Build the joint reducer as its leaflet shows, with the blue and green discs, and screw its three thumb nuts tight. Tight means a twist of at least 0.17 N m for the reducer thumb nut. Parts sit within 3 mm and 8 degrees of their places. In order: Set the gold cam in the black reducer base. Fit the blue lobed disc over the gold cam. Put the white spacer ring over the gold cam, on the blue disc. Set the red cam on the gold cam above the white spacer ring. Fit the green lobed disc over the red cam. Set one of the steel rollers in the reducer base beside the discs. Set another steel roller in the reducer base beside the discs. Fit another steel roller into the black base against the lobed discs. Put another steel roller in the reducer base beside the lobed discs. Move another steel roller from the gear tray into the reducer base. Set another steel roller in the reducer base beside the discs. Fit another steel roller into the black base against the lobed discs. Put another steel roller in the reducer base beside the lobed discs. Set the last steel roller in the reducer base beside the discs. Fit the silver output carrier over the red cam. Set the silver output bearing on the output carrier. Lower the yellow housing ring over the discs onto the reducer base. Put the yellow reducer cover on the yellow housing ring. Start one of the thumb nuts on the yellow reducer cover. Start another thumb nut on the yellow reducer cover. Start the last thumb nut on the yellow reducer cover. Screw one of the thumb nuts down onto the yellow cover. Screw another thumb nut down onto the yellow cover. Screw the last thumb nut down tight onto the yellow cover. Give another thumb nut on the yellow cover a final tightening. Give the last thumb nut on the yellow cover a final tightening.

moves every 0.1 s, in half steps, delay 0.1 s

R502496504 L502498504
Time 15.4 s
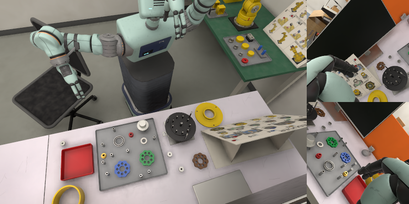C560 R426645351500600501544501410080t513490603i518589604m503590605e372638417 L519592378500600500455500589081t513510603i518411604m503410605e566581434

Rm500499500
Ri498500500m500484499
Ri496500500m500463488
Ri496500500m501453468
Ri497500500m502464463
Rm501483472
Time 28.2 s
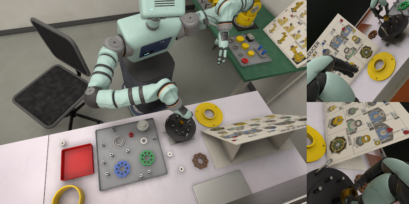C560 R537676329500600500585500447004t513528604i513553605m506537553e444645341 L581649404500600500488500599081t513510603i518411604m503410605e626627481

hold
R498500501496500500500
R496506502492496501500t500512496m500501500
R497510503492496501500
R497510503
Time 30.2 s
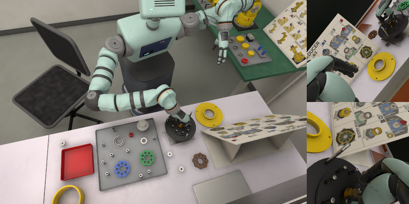C560 R537687329499600495586498449005t512528604i513553605m506538553e443652341 L582649404500600500488500599081t513510603i518411604m503410605e626627481

R498498501500498500500t500506498i501494498
Rt500499500i500499500
Ri500501500
Rt500499500i500502500
Rt500498500i500502500
Rt500497500i500503500
R499494503
R499490503t500497500i500501500m500499503
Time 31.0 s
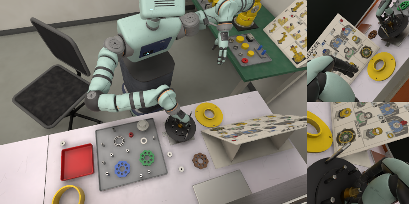C560 R537687329499600495586498450010t512524604i513556605m506538553e443652341 L581649404500600500488500599081t513510603i518411604m503410605e626627481

R499476503m500499506
R498458501m500498506
R498444501i500501500
R496436502m500499503
R497444503
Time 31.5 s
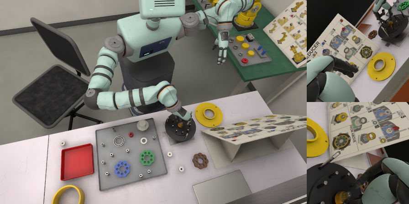C560 R537680329499600495586498450012t512522604i513557605m506536559e443647341 L581649404500600500488500599081t513510603i518411604m503410605e626627481

R499460503
R498478501m500501501
hold
Rm500501501
hold
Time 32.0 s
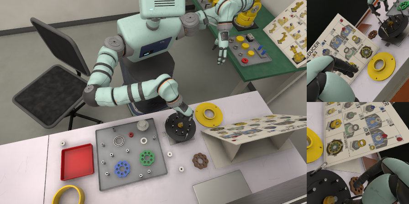C560 R537671329499600495586498450013t512522604i513558605m506536561e444643341 L582649404500600500488500599081t513510603i518411604m503410605e626627481

R498496501t501496500i500503500
R486488493t501491500i500508500m499500501
R471482482t500486500i500513500
R446498464502502499500t500483500i500517500
R424520450t500481500i500518500
R415530443502500499500t500481499i500517499
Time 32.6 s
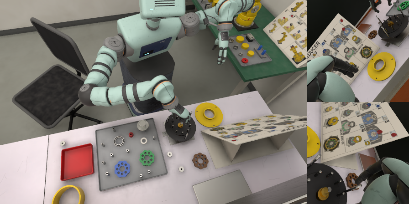C560 R531670324500600495586498449032t513509605i513571605m505536562e438643342 L582649404500600499488501599081t513510603i518411604m503410605e626627481

R414530441i500512498
R415530443t500493499
R416530445503500501500
R415530443e455506521
R417530442
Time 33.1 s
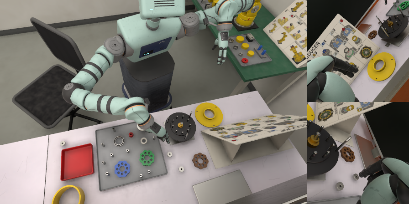C560 R507679308500600497586499449059t513490603i513586605m505536562e419648348 L581649404500600499488500599081t513510603i518411604m503410605e626627481

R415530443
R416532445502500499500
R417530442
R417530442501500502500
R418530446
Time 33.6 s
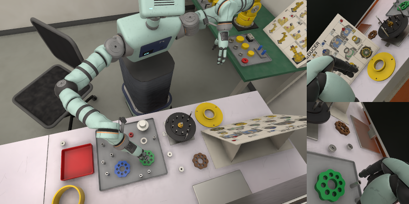C560 R484688292501600499586499450059t513490603i513586605m505536562e410650353 L581649404500600500488500599081t513510603i518411604m503410605e626626481

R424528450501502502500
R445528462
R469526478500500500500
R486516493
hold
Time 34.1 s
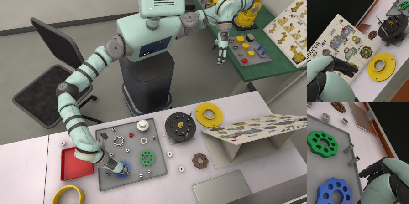C560 R467697280500600500586500449059t513490603i513586605m505536562e410655353 L581649404500600500488500599081t513510603i518411604m503410605e626626481

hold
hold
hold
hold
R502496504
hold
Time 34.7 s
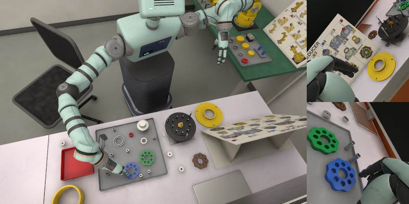C560 R466698280500600500586500449059t513490603i513586605m505536562e409655353 L581649404500600500488500599081t513510603i518411604m503410605e626626481

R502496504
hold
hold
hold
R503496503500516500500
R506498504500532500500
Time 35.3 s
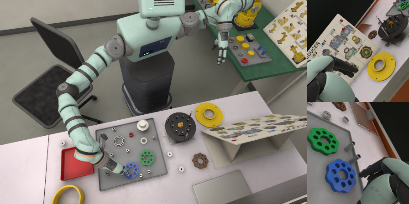C560 R467698280500600500585500448059t513490603i513586605m505536562e409655353 L581649404500600500488500599081t513510603i518411604m503410605e626626481

R508496503498536501500
R508498503500536500500
R508498503499536498500
R508498503499536498500
R508498503500536500500
